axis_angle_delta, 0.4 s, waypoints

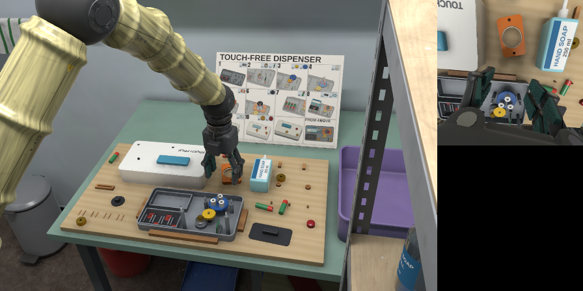R 644 -635 108, -1 0 -100, -37 -93 0, 69. Base. Camera -253 -736 866, 80 10 -59, 6 -99 -8

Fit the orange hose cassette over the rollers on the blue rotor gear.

position: 8.5 -1.2 -2.5; rotation: 0.00 -0.02 1.00 23.4; gripper: 6.9
base: 0.0 0.0 0.0
